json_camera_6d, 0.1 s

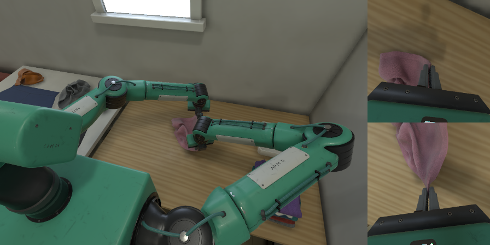R 64 116 907, -5 45 89, 98 -16 14, 4. L 79 -48 1064, 3 40 91, 100 6 -6, 4. Base. Camera 871, -5 -64 -77
{"right": {"position": [0.064, 0.116, 0.907], "rotation": [-0.207, -0.878, 0.432, 0.977, -0.162, 0.140], "gripper": 0.004}, "left": {"position": [0.079, -0.048, 1.064], "rotation": [0.073, -0.914, 0.400, 0.997, 0.055, -0.057], "gripper": 0.004}, "base": [0.000, 0.000, 0.000]}

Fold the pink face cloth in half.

{"right": {"position": [0.054, 0.109, 0.897], "rotation": [-0.111, -0.878, 0.466, 0.993, -0.078, 0.089], "gripper": 0.000}, "left": {"position": [0.069, -0.059, 1.050], "rotation": [0.071, -0.911, 0.406, 0.997, 0.061, -0.037], "gripper": 0.000}, "base": [0.000, 0.000, 0.000]}
